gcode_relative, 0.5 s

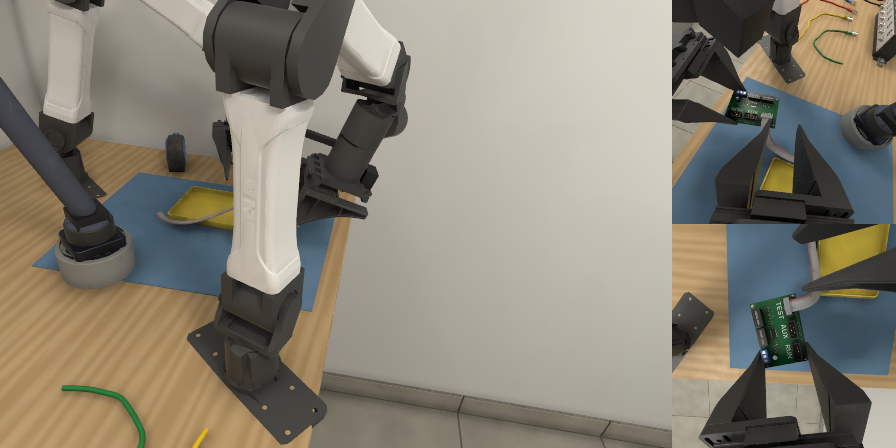R 236 -155 92, -24 25 -94, 63 77 4, 54. L 200 -76 132, -46 -60 -65, -78 63 -3, 34. Camera -154 -595 450, 63 56 -54, 70 -70 10

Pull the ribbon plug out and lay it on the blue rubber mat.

T1 G91 G1 X0.0 Y0.0 Z0.0 A0.0 B0.0 C0.0 S49.4
T2 G91 G1 X0.4 Y-10.9 Z3.8 A-2.1 B3.1 C1.6 S34.2
